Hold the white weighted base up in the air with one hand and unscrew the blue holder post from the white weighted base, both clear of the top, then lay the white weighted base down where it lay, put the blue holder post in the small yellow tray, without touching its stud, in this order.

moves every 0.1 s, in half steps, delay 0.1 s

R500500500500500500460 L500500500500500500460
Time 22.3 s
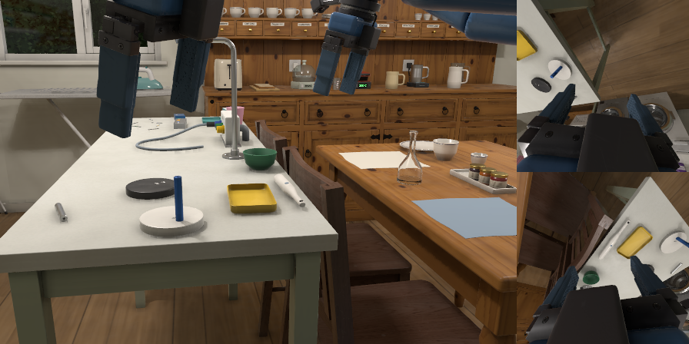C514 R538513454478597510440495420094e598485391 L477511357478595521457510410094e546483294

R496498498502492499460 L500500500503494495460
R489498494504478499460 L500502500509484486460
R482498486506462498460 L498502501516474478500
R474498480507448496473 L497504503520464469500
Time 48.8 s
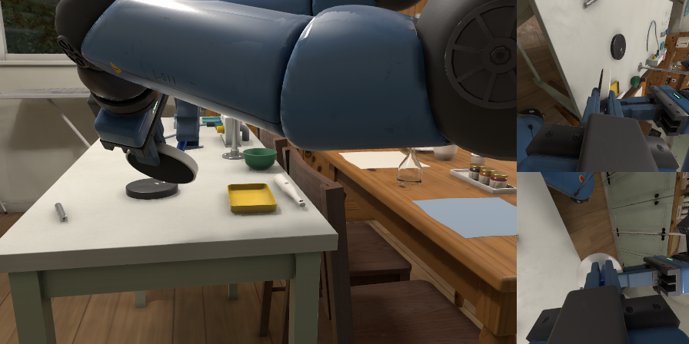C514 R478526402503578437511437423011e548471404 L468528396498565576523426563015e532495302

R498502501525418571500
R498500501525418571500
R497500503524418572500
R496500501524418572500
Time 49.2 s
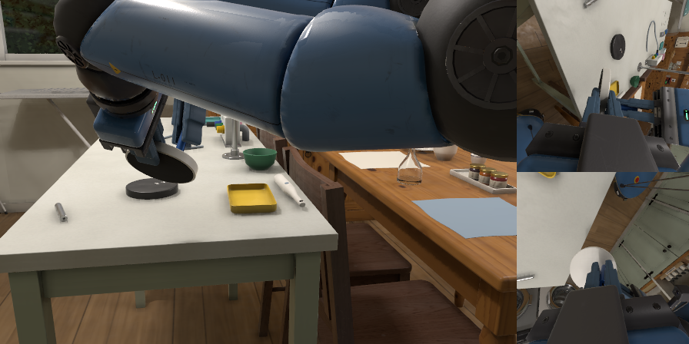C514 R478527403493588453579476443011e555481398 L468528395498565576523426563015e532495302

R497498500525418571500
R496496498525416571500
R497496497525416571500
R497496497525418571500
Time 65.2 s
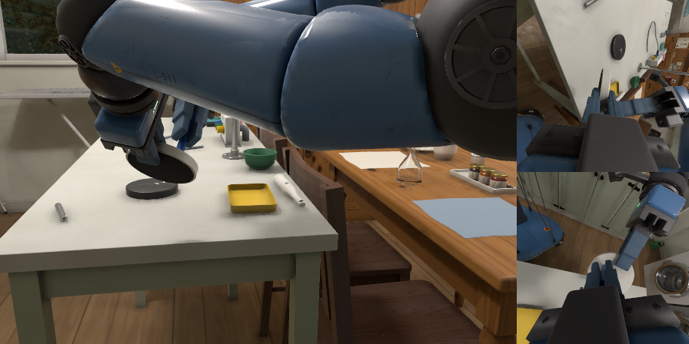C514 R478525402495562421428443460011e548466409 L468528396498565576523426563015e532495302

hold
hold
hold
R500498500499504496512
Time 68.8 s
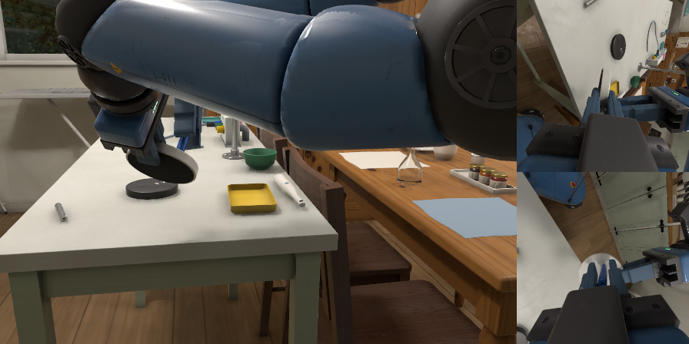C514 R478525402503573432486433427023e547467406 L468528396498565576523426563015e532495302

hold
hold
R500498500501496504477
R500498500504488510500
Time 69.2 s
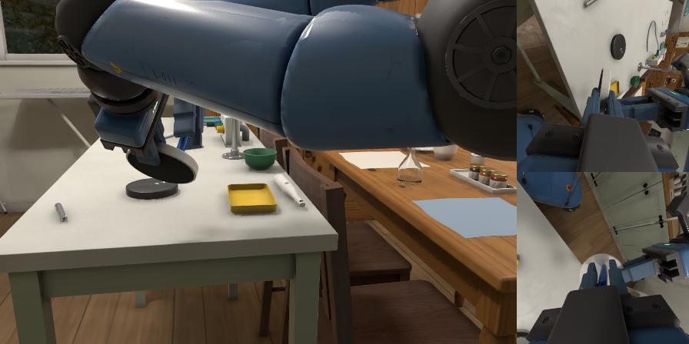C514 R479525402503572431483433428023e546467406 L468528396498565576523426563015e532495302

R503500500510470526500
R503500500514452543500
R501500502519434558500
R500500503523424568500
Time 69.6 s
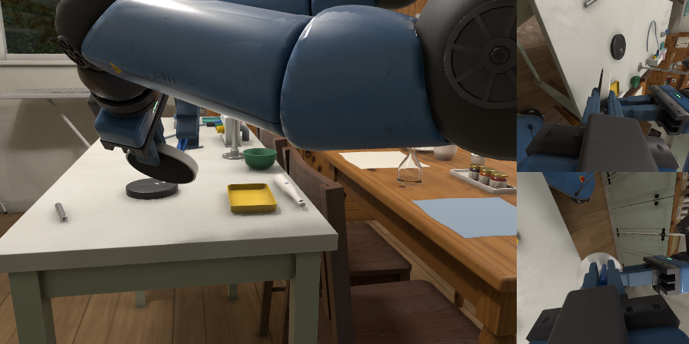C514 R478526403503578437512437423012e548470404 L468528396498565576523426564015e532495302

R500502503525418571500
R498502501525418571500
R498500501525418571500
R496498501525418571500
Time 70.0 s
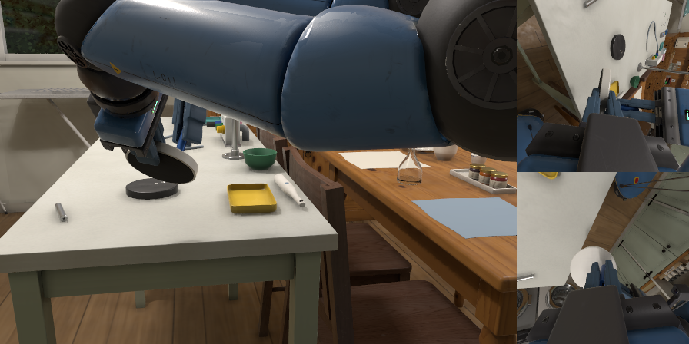C514 R478526403493587452579476444011e555481398 L468528396498565576523426563015e532495302

R494498500525418571500
R496498498524416572500
R497496497525416571500
R497496497525418571500
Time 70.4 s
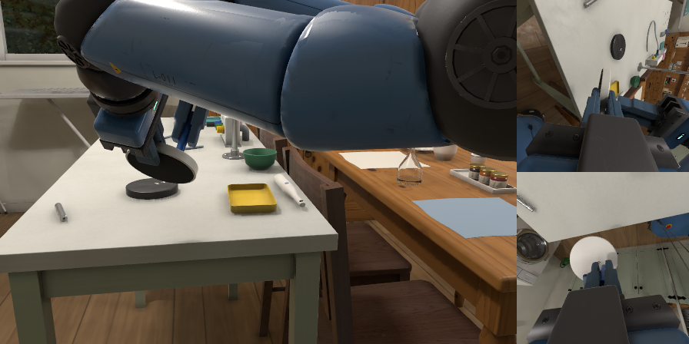C514 R477526404472586458595532503011e564490395 L468528395498565576523426563015e532495302

R497496497525418571500
R499494496525418571500
R500494494525418571500
R500496494525420568500
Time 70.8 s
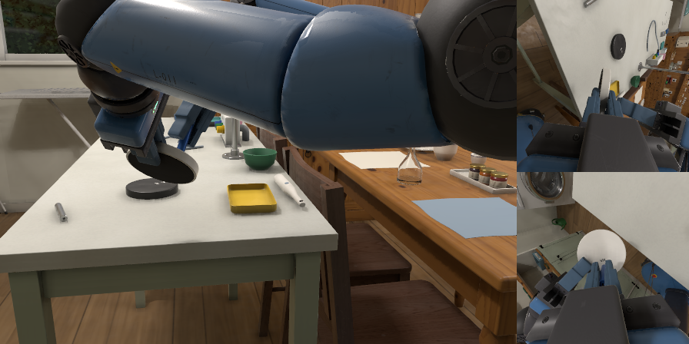C514 R476525403456575451545566560011e571494394 L468528396498565576523426563015e532495302

R503496495524422567500
R503494495525422568500
R505496493525422568500
R506496495525420568500
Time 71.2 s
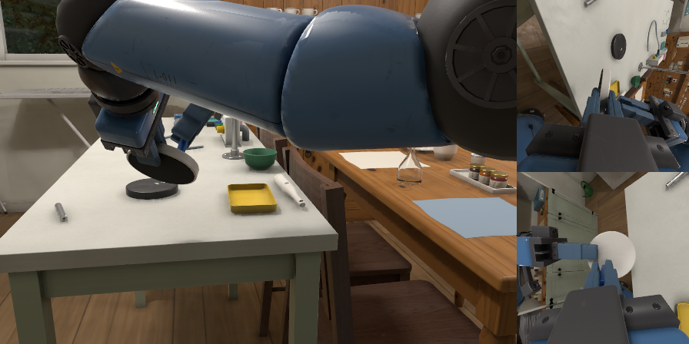C514 R476525402454561435468556576011e571492398 L468528396498565576523426564015e532495302

R506496495525420568500
R507498496525422568500
R507498496524422570500
R509500498525422568500
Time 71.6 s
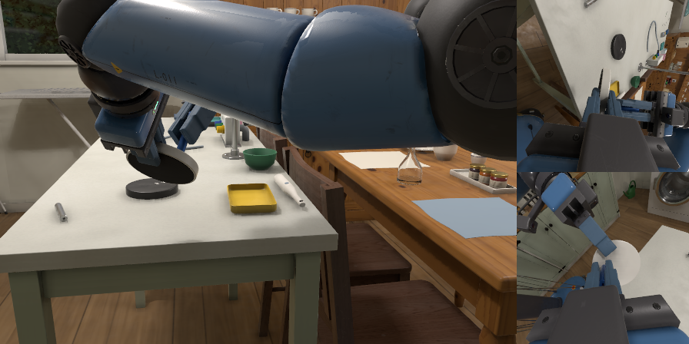C514 R476524402468554422411511544011e562484404 L468528396498565576523426564015e532495302

R507498499525422568500
R508498501525422568500
R507498502523426565500
R505498503520436557500
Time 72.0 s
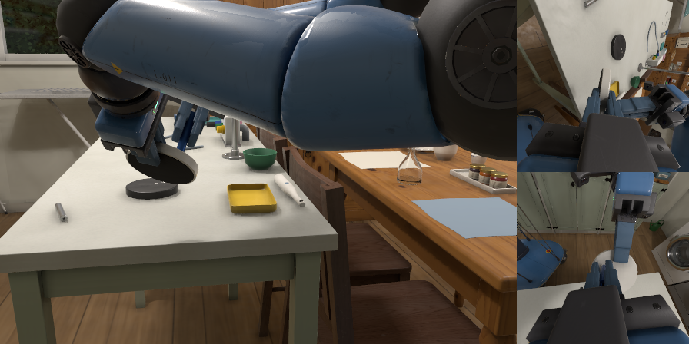C514 R478524402488557419410459484011e551471409 L468528396498565576523426564015e532495302

R505496503514454541500
R504496502507478520500
hold
hold
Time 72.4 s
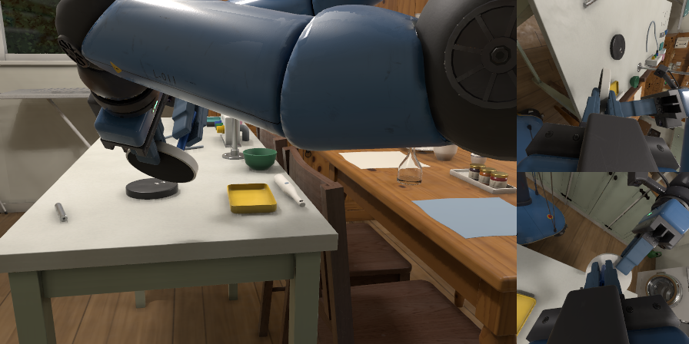C514 R478524402498564423437439452011e547465409 L468528396498565576523426563015e532495302

hold
R501498502499506496512
R500496500496512490500
R500496500490530474500
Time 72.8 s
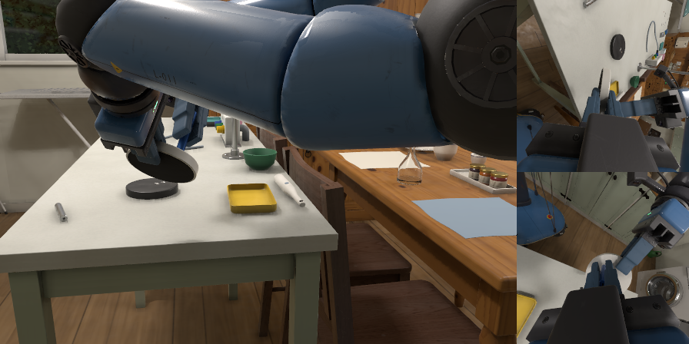C514 R478524402497563423435440454011e547466409 L468528396498565576523426563015e532495302

R499496498484550458500
R497498497481564445500
R497496497479574436500
R499496498476578433500
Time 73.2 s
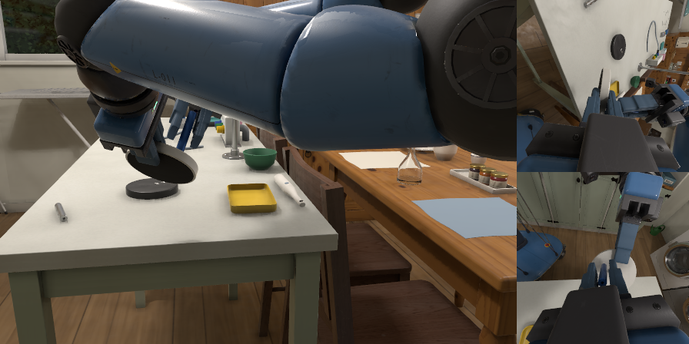C514 R477524402486556419407465492023e551470409 L468528396498565576523426563015e532495302

R499498498476578433500
R496498498477578432500
R496500498476580430500
R497502500475580432500
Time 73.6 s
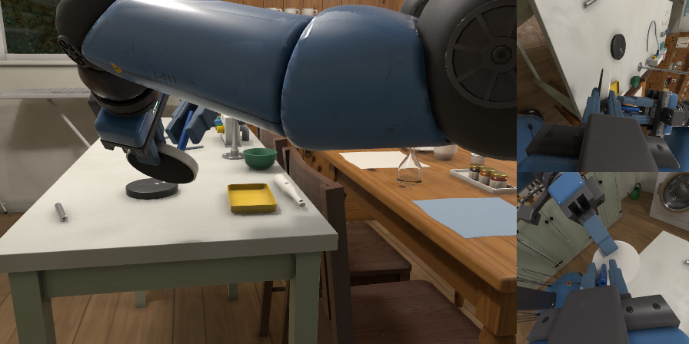C514 R476524402466555424415517550023e562484404 L468528396498565576523426563015e532495302

R498502501475578432500
R498500501476578433500
R501500502476578433500
R501502502475578432500
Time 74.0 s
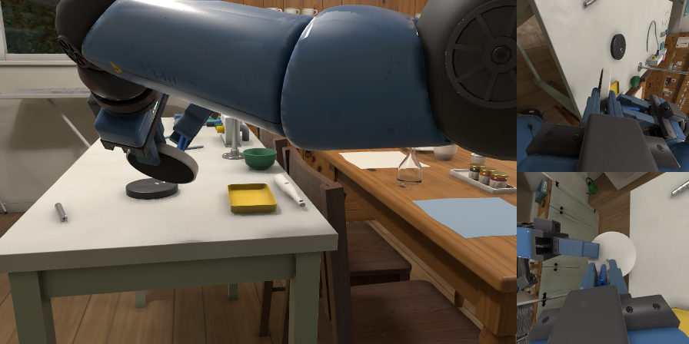C514 R476525403454563438477559577023e570492398 L468528396498565576523426563015e532495302

R503502503476580430500
R503502503476580430500
R504502502476580430500
R506502500475582429500
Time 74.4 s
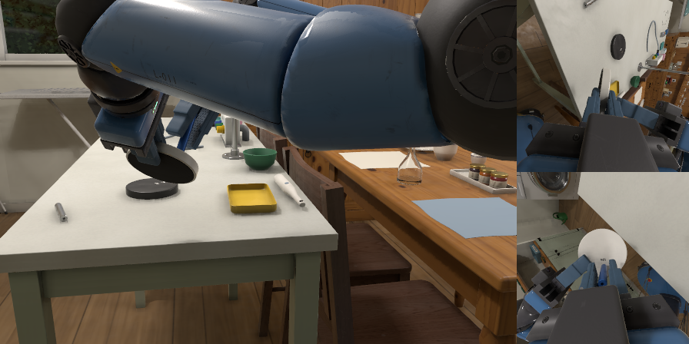C514 R476526404458577452554564555023e571494395 L468528396498565576523426563015e532495302

R506502500475584429500
R506500500475582429500
R507498499475582429500
R509498498476582428500
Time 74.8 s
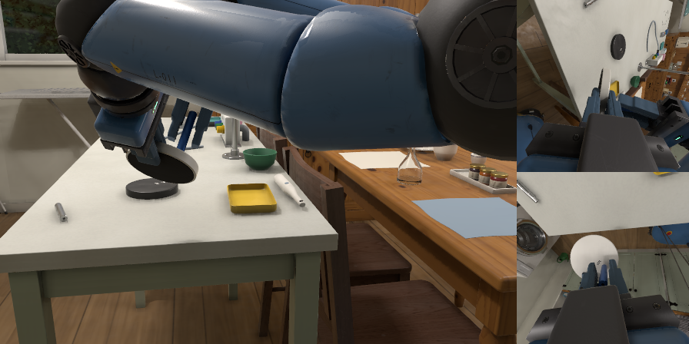C514 R477526404475587458597525495023e564489395 L468528396498565576523426563015e532495302

R509498498476582428500
R507496496475582429500
R507496496475582429500
R506496495476582428500
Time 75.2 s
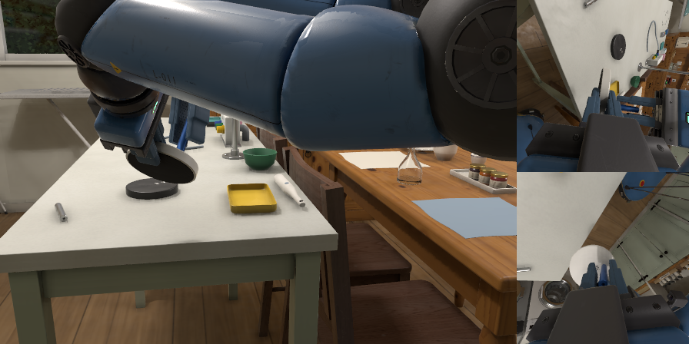C514 R478526403495586450573469439023e555480398 L468528396498565576523426563015e532495302

R506494495478582429500
R505492496479578433500
R503494497481566445500
R500496497487546461500
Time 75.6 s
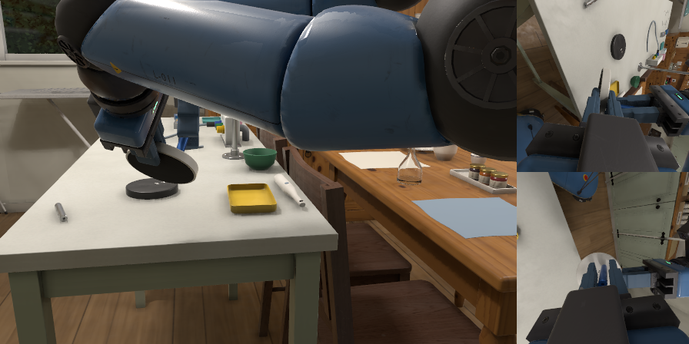C514 R479526403503576435503435424023e548470404 L468528396498565576523426563015e532495302

R500496497494522481500
R502496499
hold
hold
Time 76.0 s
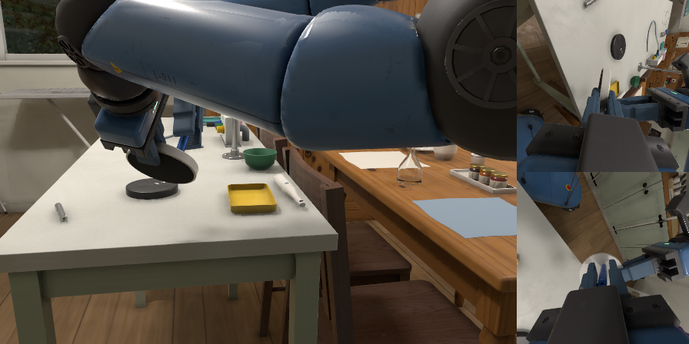C514 R478525402503572431483432428023e546466406 L468528396498565576523426563015e532495302

R502498499501496504477
R503498500504488510500
R503500500510470526500
R501500502516452542500
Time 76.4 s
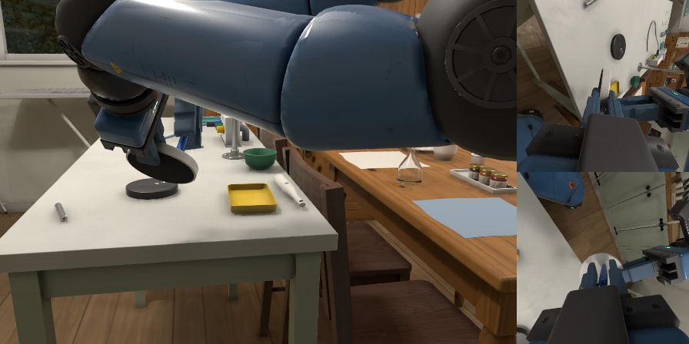C514 R478525403503574433492433426016e547467406 L468528396498565576523426563015e532495302

R501502502520434557500
R501502502523422568500
R498502501525418571500
R498500501525418571500
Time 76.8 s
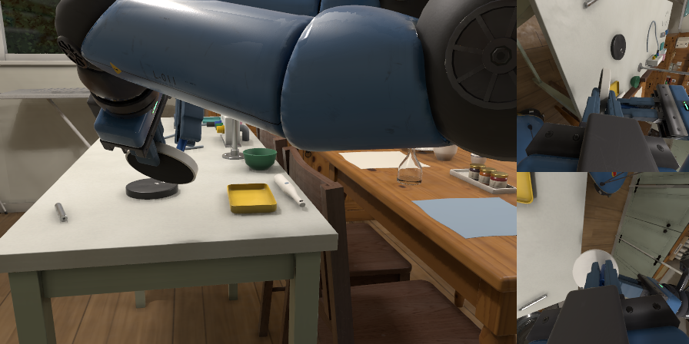C514 R478526403498584447557457430011e551475401 L468528396498565576523426564015e532495302

R498500501525418571500
R497500500525418571500
R494500500525418571500
R496498498525416571500
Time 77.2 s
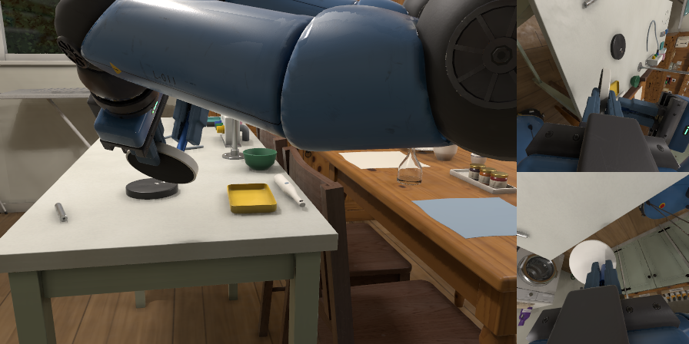C514 R477526404480588457597511478011e560486396 L468528396498565576523426563015e532495302

R496498498525416571500
R497496497525418571500
R497496497525418571500
R499496496525418571500
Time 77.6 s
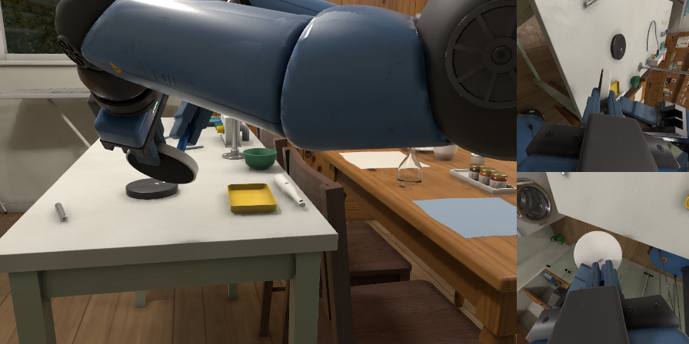C514 R476526404461580455570558541011e568492394 L468528396498565576523426563015e532495302

R500496494525420571500
R500496494525420568500
R502496493525422568500
R502496493525422568500
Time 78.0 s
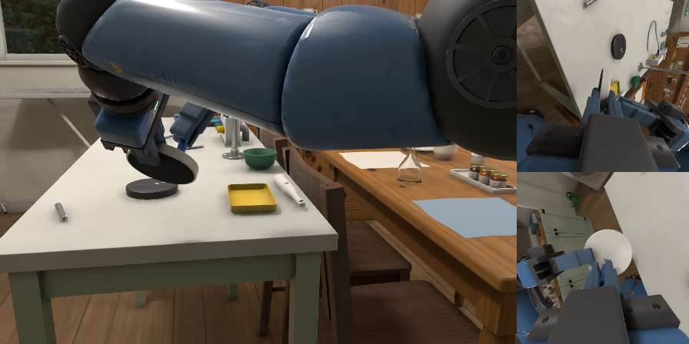C514 R476525403453566441497565576011e572494396 L468528396498565576523426564015e532495302

R503496495525422568500
R506496495525420568500
R506496495525422568500
R506498495525422568500
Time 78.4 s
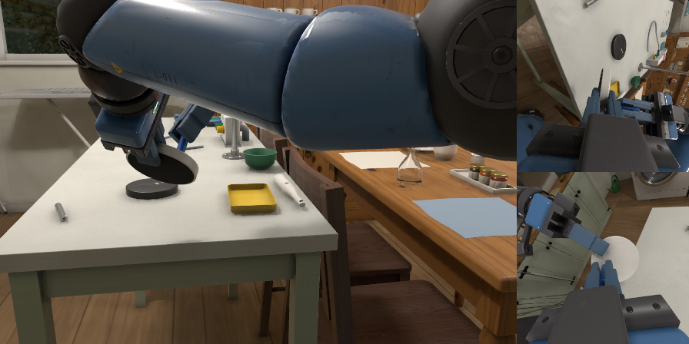C514 R476524402462555426427531561011e567489401 L468528396498565576523426564015e532495302

R507498496525422568500
R507500496525422568500
R507500499524422570500
R507498499524422570500
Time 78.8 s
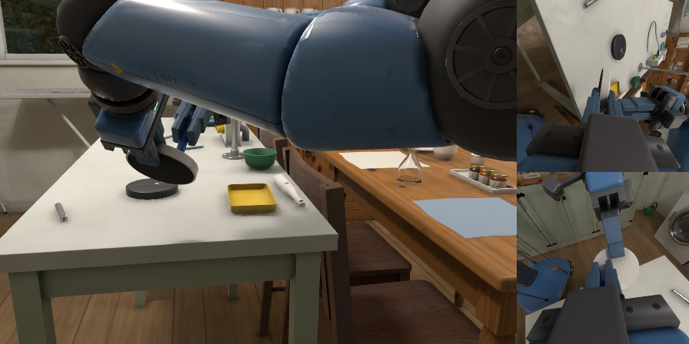C514 R477524402480554418403477508011e557478407 L468528396498565576523426564015e532495302

R507498502523426565500
R507498502520436557500
R505498503514454541500
R504498502507478520500
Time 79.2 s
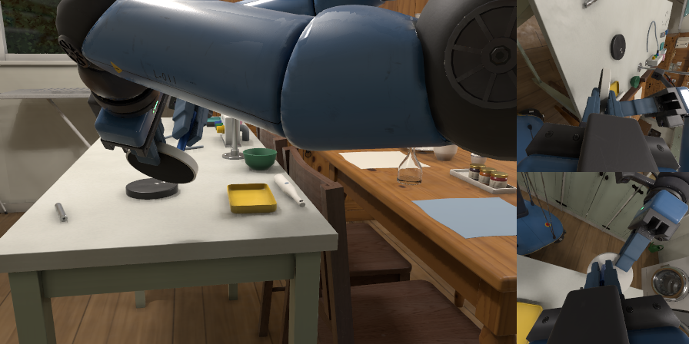C514 R478524402495561421428443460011e548466410 L468528396498565576523426564015e532495302

R503496500
hold
hold
R500498500499504496512
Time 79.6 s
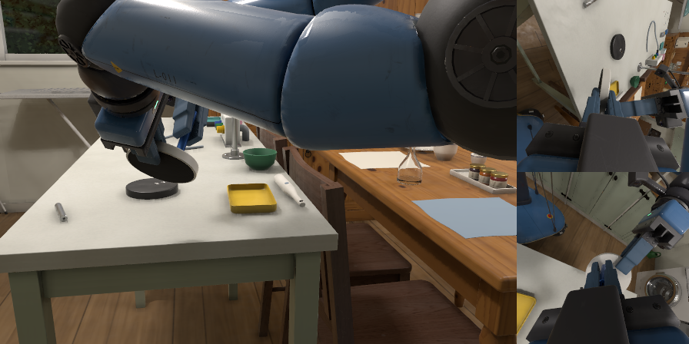C514 R478524402497563423437439452011e547465409 L468528396498565576523426563015e532495302

R502498499496512490500
R502496499492530475500
R500496500487548458500
R499496498481564445500
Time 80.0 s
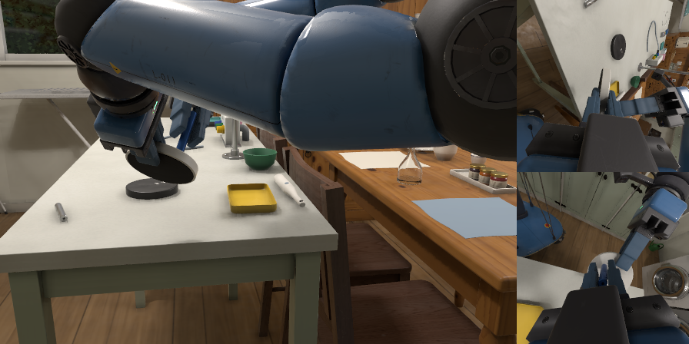C514 R478524402493560421422447466023e548467410 L468528396498565576523426563015e532495302

R497496497477574438500
R497498497476578433500
R497498497476578430500
R497498497475578432500
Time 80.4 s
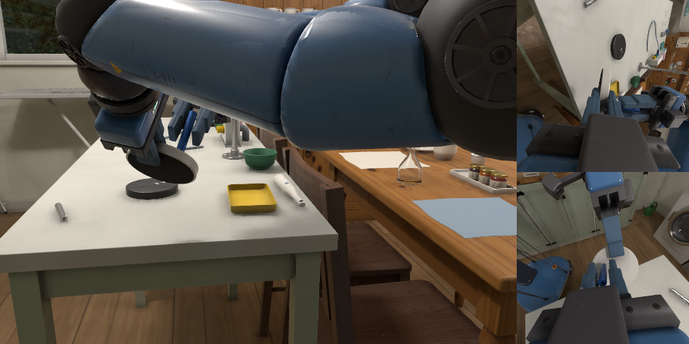C514 R477524402475554420403490523023e557478407 L468528396498565576523426563015e532495302

R496500498476580433500
R497502500476580430500
R498500501475578432500
R500500503476578433500
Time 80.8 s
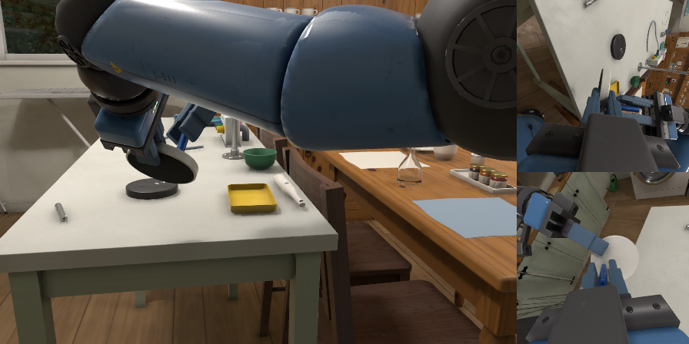C514 R476524402460557428435537566023e567489401 L468528396498565576523426563015e532495302

R500502503475578432500
R501502502475578432500
R501502502477578432500
R503502503476580430500
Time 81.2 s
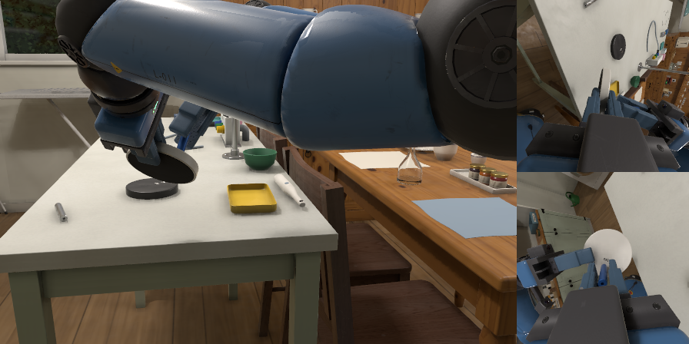C514 R476525403454570445517568572023e572494396 L468528396498565576523426563015e532495302

R504502502475582429500
R506502500475582429500
R507502502475582429500
R508500501476582428500
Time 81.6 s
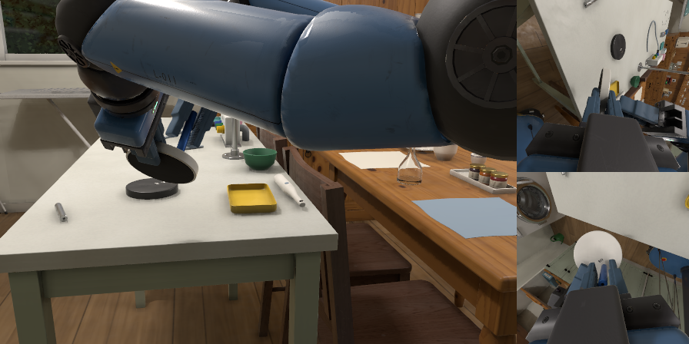C514 R476526404465583457583549527023e568492394 L468528396498565576523426563015e532495302

R507498499476582428500
R506498498475584429500
R507498496475582429500
R507496496476582428500
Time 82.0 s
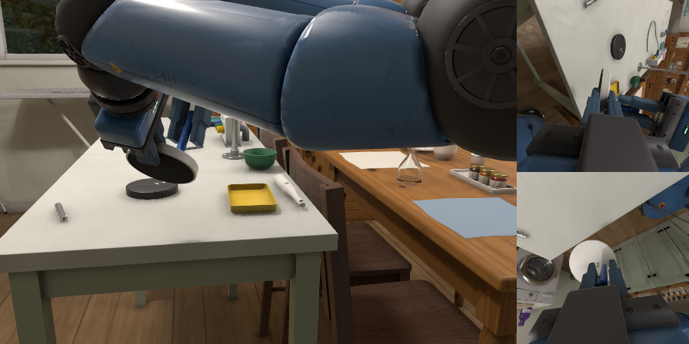C514 R477526404486588455593496463023e559485396 L468528396498565576523426563015e532495302

R507496496476582428500
R506496495476582430500
R506494495476582430500
R505492496479578433500
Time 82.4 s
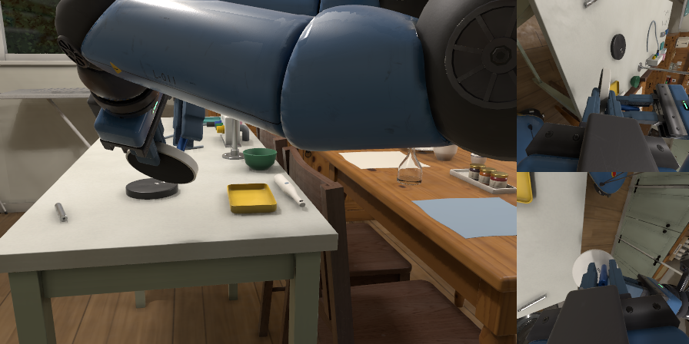C514 R478526403501582442539447425023e551475401 L468528396498565576523426563015e532495302

R503494497481566442500
R502496496486546459500
R500496497494522481500
hold
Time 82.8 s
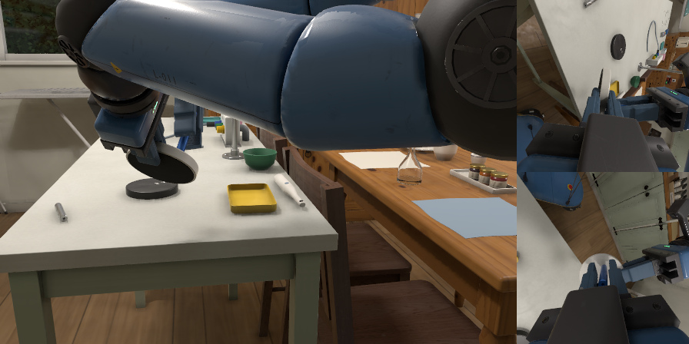C514 R479525402504573431486432428023e546466406 L468528396498565576523426563015e532495302

hold
R504498499
hold
hold
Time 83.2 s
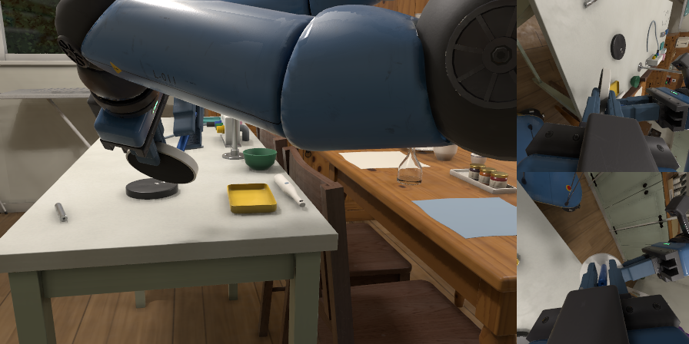C514 R479525402503572431483432428023e546466407 L468528396498565576523426563015e532495302

R502498499501496504477
R502498499504488510500
R503500500510470526500
R501500502514452543500
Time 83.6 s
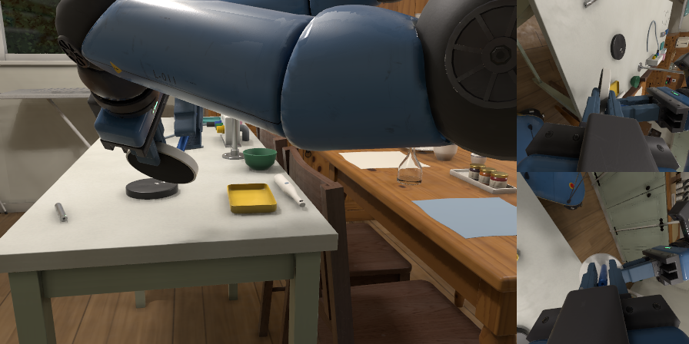C514 R479525403503573432488433427023e547467406 L468528396498565576523426563015e532495302

R501502502519434558500
R500500503524424567500
R500500503525420571500
R498500501525418571500
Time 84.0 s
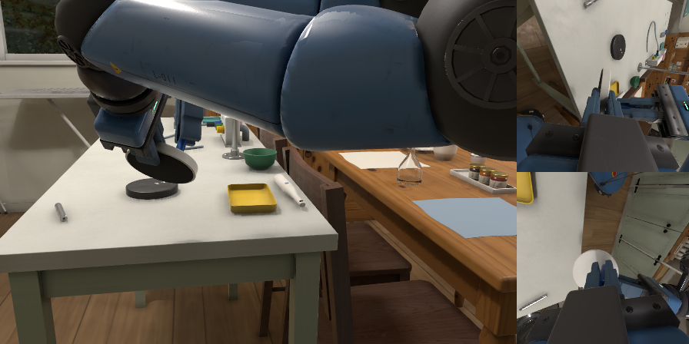C514 R478526404498585447557457430011e551475401 L468528396498565576523426563015e532495302

R497500500525416571500
R496500501524416572500
R496498501524418572500
R497496500525418571500
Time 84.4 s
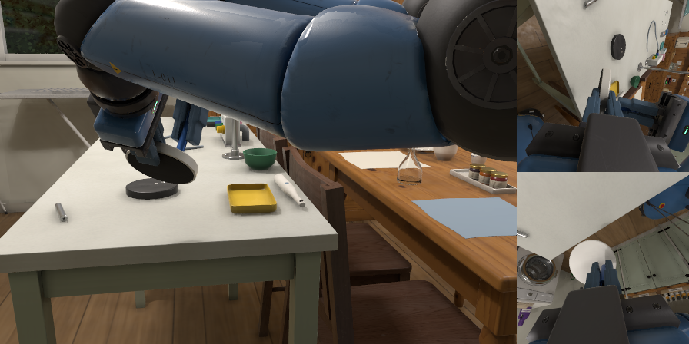C514 R477526404480588457597512479011e560485396 L468528396498565576523426563015e532495302

R497496497525418571500
R497496497525418571500
R497496497525416571500
R499496496525418571500
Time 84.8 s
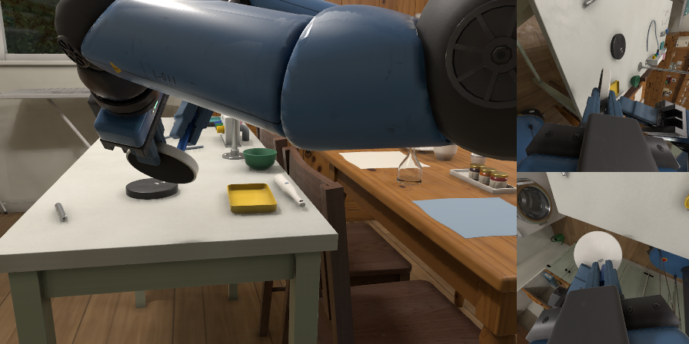C514 R476526404460580455570558542011e569492394 L468528396498565576523426563015e532495302

R500494494524420570500
R500494494525420568500
R502494493525420568500
R503496495525422568500
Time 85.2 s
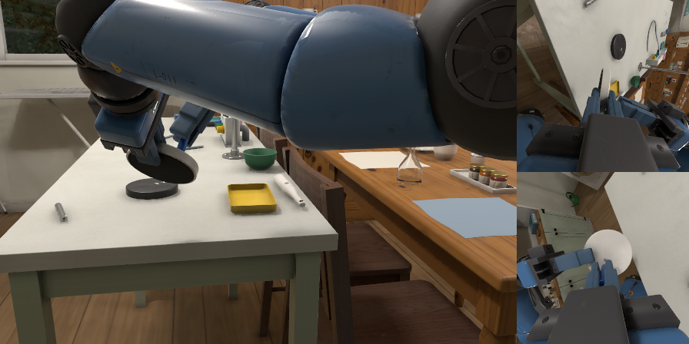C514 R475525403453566441497565576011e572494396 L468528396498565576523426564015e532495302

R505496493524422570500
R506496495525422568500
R506496495525422568500
R507498496525422568500
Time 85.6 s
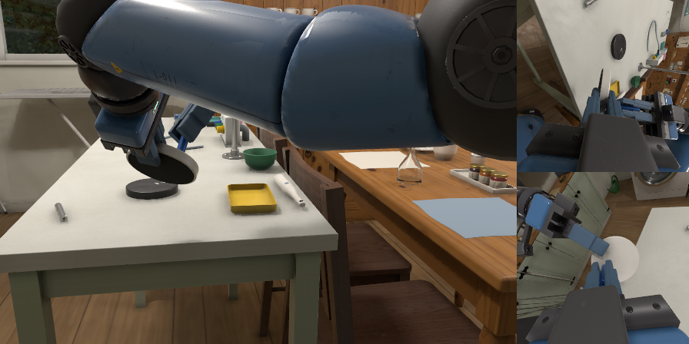C514 R476524402461555426427531561011e567489401 L468528396498565576523426564015e532495302

R507498496525422568500
R507498496525422568500
R507498499524422570500
R508500501524422570500
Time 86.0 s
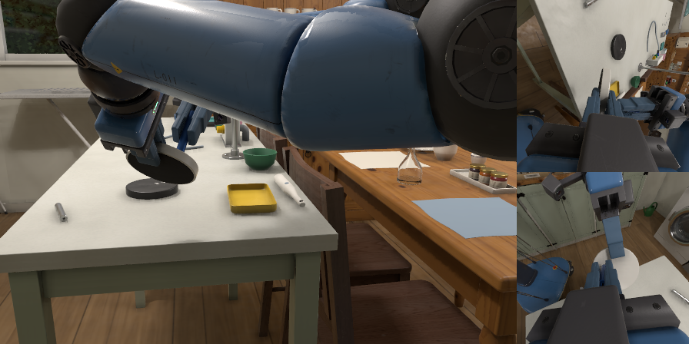C514 R477524402480554418403477508011e557478407 L468528396498565576523426564015e532495302

R507498502523426565500
R505498503520436557500
R505496503514454541500
R504496502507478520500
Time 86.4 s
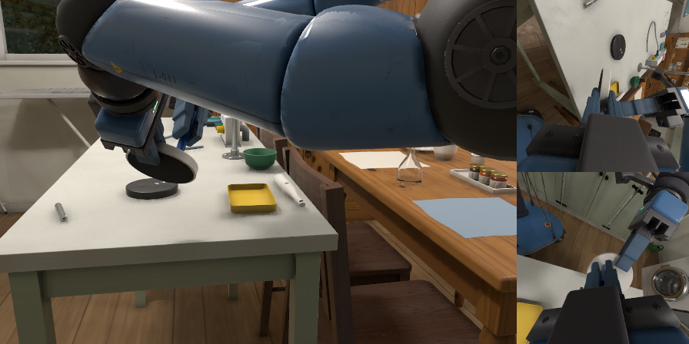C514 R478524402496562422432441457011e548466410 L468528396498565576523426563015e532495302

hold
hold
R501496502499504496512
R500496500496512490500
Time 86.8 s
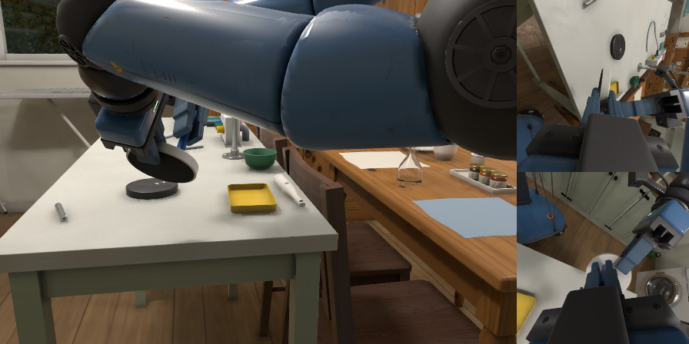C514 R478524402498563423437439452011e547465409 L468528396498565576523426563015e532495302

R500496500492530475500
R499496498486550459500
R499496496480564443500
R499496496477574435500
